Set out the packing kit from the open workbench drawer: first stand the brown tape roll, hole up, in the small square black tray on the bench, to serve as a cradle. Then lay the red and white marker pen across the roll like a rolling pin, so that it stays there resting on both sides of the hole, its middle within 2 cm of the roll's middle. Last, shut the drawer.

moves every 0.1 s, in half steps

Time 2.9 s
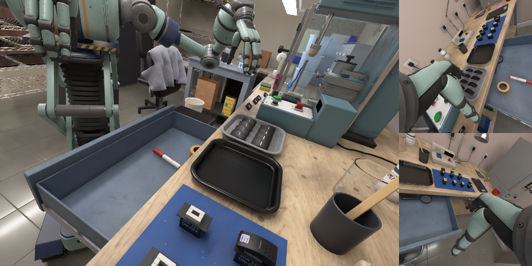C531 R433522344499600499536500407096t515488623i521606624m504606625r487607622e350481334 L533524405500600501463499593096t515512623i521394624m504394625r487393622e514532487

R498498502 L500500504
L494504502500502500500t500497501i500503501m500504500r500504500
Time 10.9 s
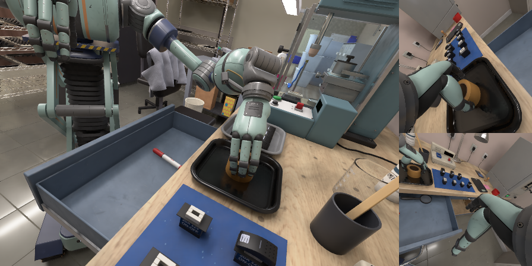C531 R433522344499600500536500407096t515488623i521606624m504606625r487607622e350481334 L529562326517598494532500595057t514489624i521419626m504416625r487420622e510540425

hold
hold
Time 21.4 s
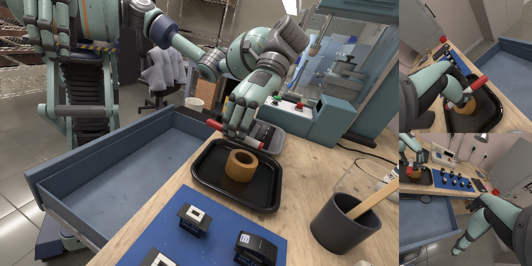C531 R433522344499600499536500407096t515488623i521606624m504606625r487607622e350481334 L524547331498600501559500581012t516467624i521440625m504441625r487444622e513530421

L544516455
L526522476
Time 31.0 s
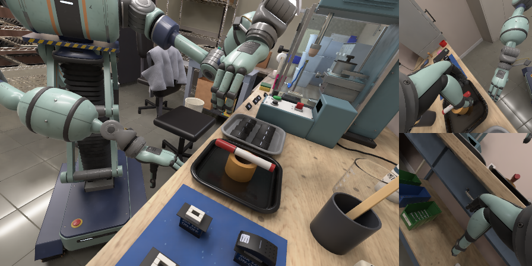C531 R493605344536591482593463501096t515488623i521606624m504606625r487607622e374545352 L517536344500600500559500581036t515479624i521428626m504428626r487427622e516530429

R495500508
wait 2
R487498511
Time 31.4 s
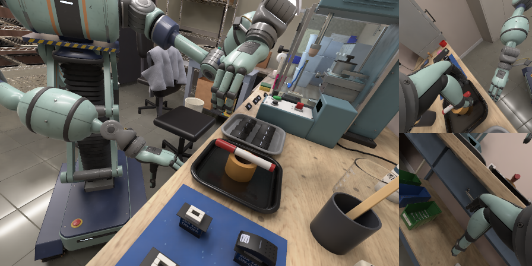C531 R492606344536591482593463501096t515488623i521606624m504606625r487607622e374545352 L517536344500600500559500581036t515479624i521428626m504428626r487427622e516530429

R477496516
R458494525
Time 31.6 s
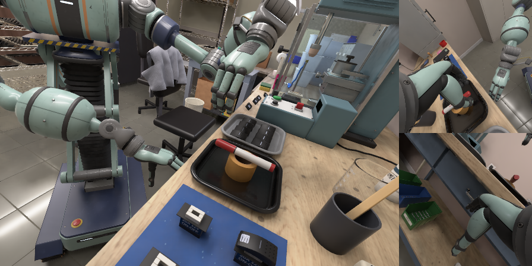C531 R491605345536591482593463501096t515488623i521606624m504606625r487607622e371546352 L517536344500600500559500581036t515479624i521428626m504428626r487427622e516530429

R441492532
R427488539500502500500
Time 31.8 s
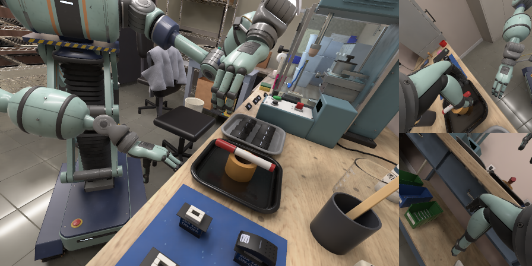C531 R485604348536591482593463501096t515488623i521606624m504606625r487607622e365549350 L517536344500600500559500581036t515479624i521428626m504428626r487427622e516530429

R423486542
R431490539e436528497
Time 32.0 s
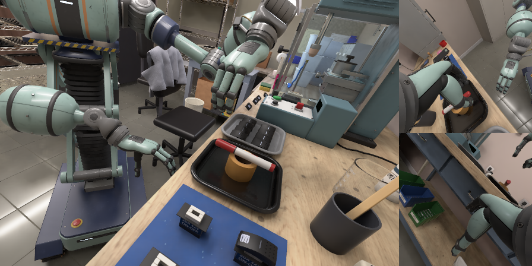C531 R477603352537591481593463500096t515488623i521606624m504606625r487607622e356553349 L517536344500600500559500581036t515479624i521428626m504428626r487427622e516530429

R444492530e449532510
R462496521e465528513
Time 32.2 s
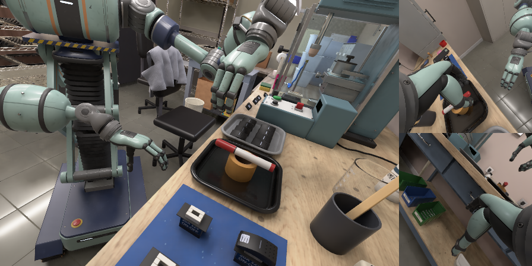C531 R471602355537591482593463500096t515488623i521606624m504606625r487607622e350557350 L517536344500600500559500581036t515479624i521428626m504428626r487427622e516530429

R477496514e481516509
R487498507e494504502
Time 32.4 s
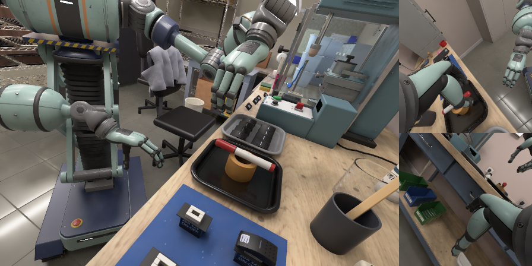C531 R468602356537591482593463500096t515488623i521606624m504606625r487607622e347559352 L517536344500600500559500581036t515479624i521428626m504428626r487427622e516530429

Re502496498
hold
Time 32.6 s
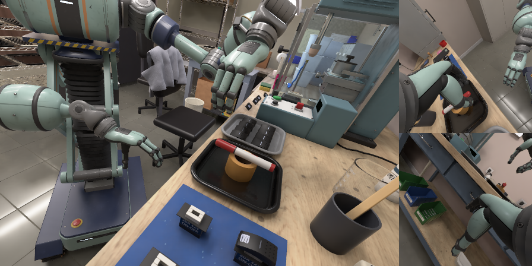C531 R468602356537591482593463500096t515488623i521606624m504606625r487607622e346560352 L517536344500600500559500581036t515479624i521428626m504428626r487427622e516530429

hold
hold
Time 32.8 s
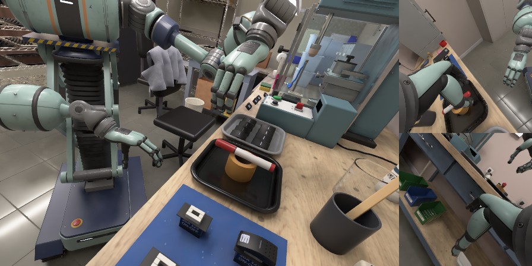C531 R468602356536591482593463500096t515488623i521606624m504606625r487607622e346560352 L517536344500600500559500581036t515479624i521428626m504428626r487427622e516530429

hold
hold
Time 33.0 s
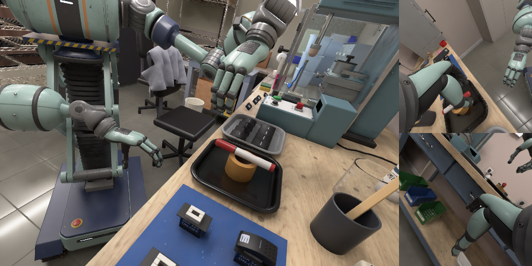C531 R468602356536591482593463500096t515488623i521606624m504606625r487607622e346560352 L517536344500600500559500581036t515479624i521428626m504428626r487427622e516530429

hold
hold
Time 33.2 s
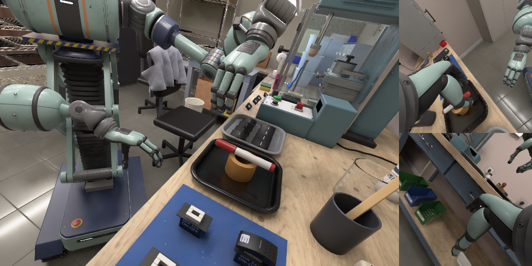C531 R468602356536591482593463500096t515488623i521606624m504606625r487607622e346560352 L517536344500600500559500581036t515479624i521428626m504428626r487427622e516530429

hold
hold
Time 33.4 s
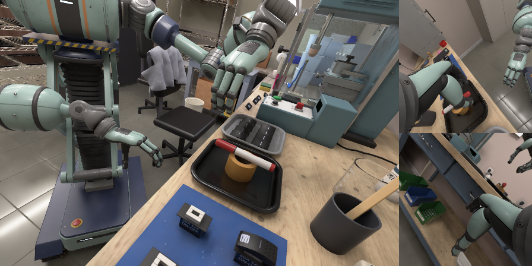C531 R468602356536591482593463500096t515488623i521606624m504606625r487607622e346560352 L517536344500600500559500581036t515479624i521428626m504428626r487427622e516530429

done
